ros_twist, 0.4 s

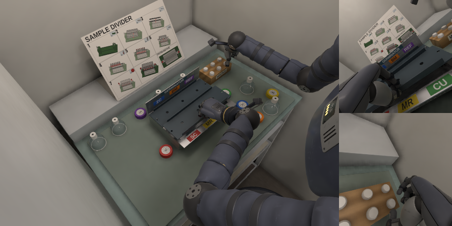R 431 -562 77, 0 0 -100, 26 -96 0, 23, tips 17 21 106, 17 73 108, 6 43 74, -10 40 66, -22 39 60. L 415 -181 113, 34 -13 -93, -85 39 -36, 0, tips 14 -41 124, 23 -52 126, 6 -53 125, -10 -43 56, -20 -38 54. Base. Camera 294 348 836, 29 -53 -80, -91 -40 -6

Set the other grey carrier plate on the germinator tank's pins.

right_twist: {linear: {x: 0.000, y: 0.000, z: 0.000}, angular: {x: 0.00, y: 0.00, z: 0.00}}
right_gripper: {position: 0.023}
right_thumb: {thumb_x: 0.000, thumb_y: 0.000, thumb_z: 0.000}
right_index: {index_x: 0.000, index_y: 0.000, index_z: 0.000}
right_middle: {middle_x: 0.000, middle_y: 0.000, middle_z: 0.000}
right_ring: {ring_x: 0.000, ring_y: 0.000, ring_z: 0.000}
right_little: {little_x: 0.000, little_y: 0.000, little_z: 0.000}
left_twist: {linear: {x: 0.000, y: -0.002, z: -0.029}, angular: {x: 0.00, y: 0.00, z: 0.00}}
left_gripper: {position: 0.000}
left_thumb: {thumb_x: 0.000, thumb_y: 0.000, thumb_z: 0.000}
left_index: {index_x: 0.000, index_y: 0.000, index_z: 0.000}
left_middle: {middle_x: 0.000, middle_y: 0.000, middle_z: 0.000}
left_ring: {ring_x: 0.000, ring_y: 0.000, ring_z: 0.000}
left_little: {little_x: 0.000, little_y: 0.000, little_z: 0.000}
cmd_vel: {linear: {x: 0.000, y: 0.000}, angular: {z: 0.000}}
